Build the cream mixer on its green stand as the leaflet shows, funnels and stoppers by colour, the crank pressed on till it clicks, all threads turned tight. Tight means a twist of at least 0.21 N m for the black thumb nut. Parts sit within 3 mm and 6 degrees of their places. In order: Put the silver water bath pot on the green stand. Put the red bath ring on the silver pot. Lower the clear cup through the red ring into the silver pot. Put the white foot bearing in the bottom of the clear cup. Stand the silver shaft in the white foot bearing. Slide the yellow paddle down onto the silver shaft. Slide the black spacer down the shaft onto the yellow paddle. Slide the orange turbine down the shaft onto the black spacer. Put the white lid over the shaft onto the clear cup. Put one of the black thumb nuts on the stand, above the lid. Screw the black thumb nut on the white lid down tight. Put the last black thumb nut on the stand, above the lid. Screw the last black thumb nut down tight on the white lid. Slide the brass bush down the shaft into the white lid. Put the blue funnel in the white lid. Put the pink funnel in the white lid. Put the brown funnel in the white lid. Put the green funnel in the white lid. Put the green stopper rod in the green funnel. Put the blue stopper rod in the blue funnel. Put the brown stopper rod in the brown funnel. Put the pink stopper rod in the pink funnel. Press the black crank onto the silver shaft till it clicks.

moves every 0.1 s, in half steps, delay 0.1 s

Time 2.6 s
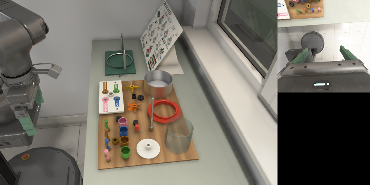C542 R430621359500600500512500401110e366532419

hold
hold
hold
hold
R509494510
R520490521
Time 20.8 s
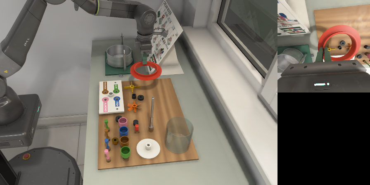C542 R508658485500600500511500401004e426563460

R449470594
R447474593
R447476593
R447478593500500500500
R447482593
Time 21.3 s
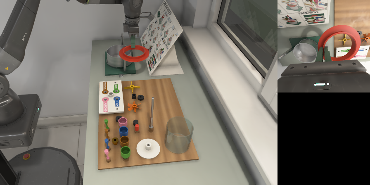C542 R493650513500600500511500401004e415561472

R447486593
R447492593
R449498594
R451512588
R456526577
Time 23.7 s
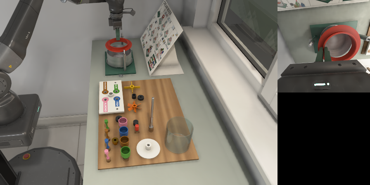C542 R474663548500600500511500401004e409571490

R498524495
R499532497
R499530497
R497524497
R497518497
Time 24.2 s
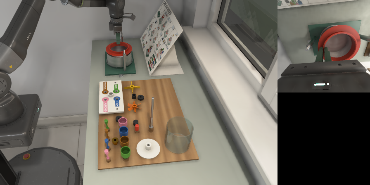C542 R474670548500600500511500401004e410573492

R499508497
hold
hold
R499498497500500500511
hold
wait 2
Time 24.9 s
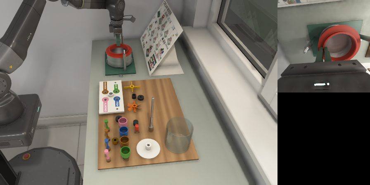C542 R474672548500600500511500401010e411574492

hold
hold
R498480499
R499460497
R501444487
R508440471
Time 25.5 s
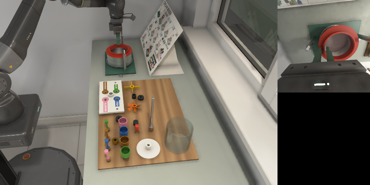C542 R474668548500600500511500401015e410573491

R521440444
R531446418500500500540
R537454403500500500540
R539464399500500500540
R540472397500500500540
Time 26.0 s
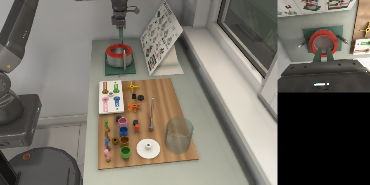C542 R481654532500600501511501401015e411563480

R540478396498500499540
R541482394498500499540
R541486394500500500540
R541488394500500500530
R541490394
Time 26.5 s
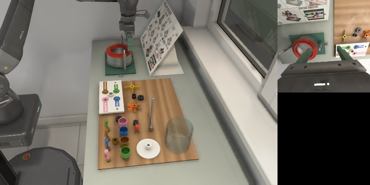C542 R492649504500600501511501401099e414557466

R541492394
R541496394
R541498394
R541498394
R541500394
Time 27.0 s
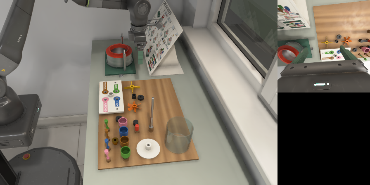C542 R505648473500600501511501401110e422556451

R541502394
R540502396
R540504396
R540506396
R541506394
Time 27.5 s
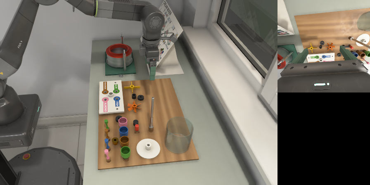C542 R516648448500600501511501401110e428559442

R541506394
R540508396
R540510396
R540510396
R540510396
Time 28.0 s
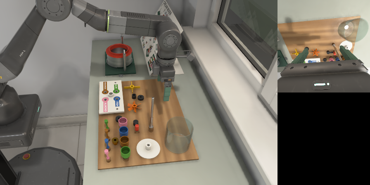C542 R527651420500600501511501401110e438567429

R540512397
R537514403
R536516411
R526516437
R513516464
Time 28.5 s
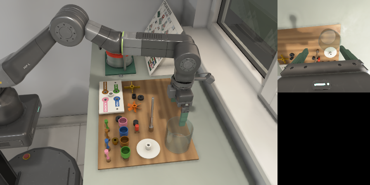C542 R538655393500600501511501401110e450582416

R503508488
hold
hold
hold
hold
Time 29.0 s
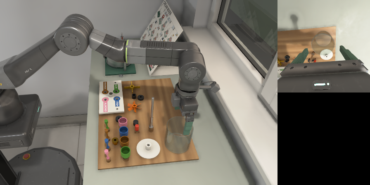C542 R540657388500600500511500401110e452586414

hold
R498498506
hold
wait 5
R497512501
R496528500
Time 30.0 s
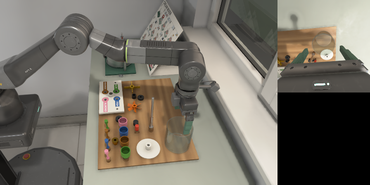C542 R540657389500600500511500401110e452586414

R496544500
R497550501
R497544503
R497530503
R497512501
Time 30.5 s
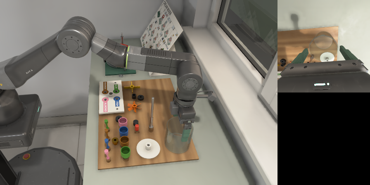C542 R540668389500600500511500401110e453588414

hold
hold
R497498501500500500493
hold
hold
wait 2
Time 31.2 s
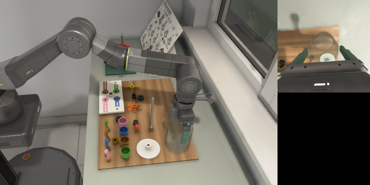C542 R540670389500600500511500401110e453589414

R499498502500500500493
hold
R497498501501500498493
R497498501
hold
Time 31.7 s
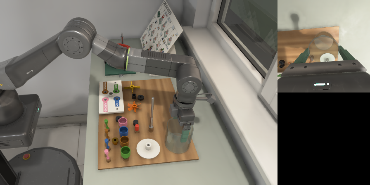C542 R540670389500600500511500401099e453588414

R499498502500500500504
hold
hold
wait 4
R497488501
R498476506
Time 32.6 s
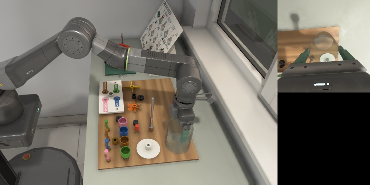C542 R540670389500600500511500401099e453589414

R494454521
R487438542
R482432566
R479434582
R476440592
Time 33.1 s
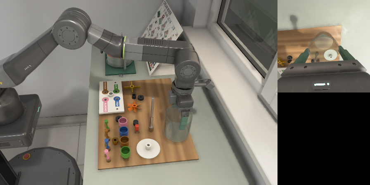C542 R538658397500600501511501401099e449581418

R474446595
R473452597
R471456596
R469460597
R466462599
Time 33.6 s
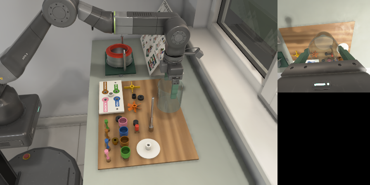C542 R532645422500600500511500401099e440569431

R464462598
R463464597
R462468599
R460472598500500500500
R458474597
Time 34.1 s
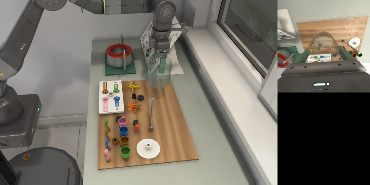C542 R522636449500600500511500401099e431561442

R456474597
R456476598
R454478598
R453482595
R451484594
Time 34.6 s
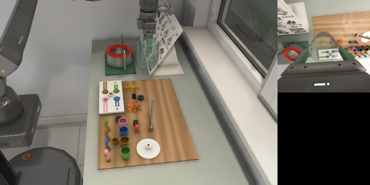C542 R511630475500600500511500401099e422557453

R448488595
R446490595
R445494592
R443498591
R441504591
